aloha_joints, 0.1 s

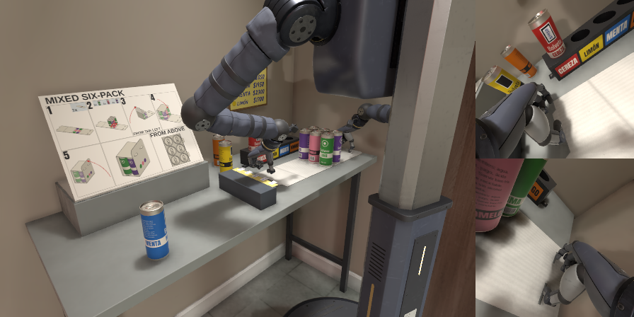R joints 0 29 -1 87 33 -49 -21, 505 -377 813, 4 -13 -99, 96 28 0, 43, tips 15 7 120, 15 88 123, 6 44 74, -10 40 66, -21 39 60. L joints 37 36 -92 108 -1 -78 108, 407 109 821, 3 -9 -100, -96 -27 0, 23, tips 17 -20 106, 17 -74 108, 6 -43 75, -10 -41 66, -21 -39 60. Torso joints 832. Base. Camera -522 621 1254, 86 -38 -33, -41 -91 -3
[0.643, 0.627, -1.599, 1.893, -0.019, -1.356, 1.880, 0.24, 0.017, -0.020, 0.106, 0.017, -0.074, 0.108, 0.006, -0.043, 0.075, -0.010, -0.041, 0.066, -0.021, -0.039, 0.060, 0.008, 0.500, -0.026, 1.514, 0.582, -0.860, -0.363, 0.45, 0.015, 0.007, 0.120, 0.015, 0.088, 0.123, 0.006, 0.044, 0.074, -0.010, 0.040, 0.066, -0.021, 0.039, 0.060, 0.832, 0.000, 0.000, 0.000]

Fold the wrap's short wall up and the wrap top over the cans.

[0.634, 0.593, -1.618, 1.823, -0.016, -1.388, 1.846, 0.25, 0.016, -0.020, 0.106, 0.017, -0.073, 0.108, 0.006, -0.043, 0.075, -0.010, -0.041, 0.066, -0.021, -0.039, 0.060, 0.008, 0.500, -0.025, 1.514, 0.581, -0.861, -0.362, 0.47, 0.014, 0.006, 0.121, 0.015, 0.089, 0.123, 0.006, 0.044, 0.074, -0.010, 0.040, 0.066, -0.021, 0.039, 0.060, 0.832, 0.000, 0.000, 0.000]
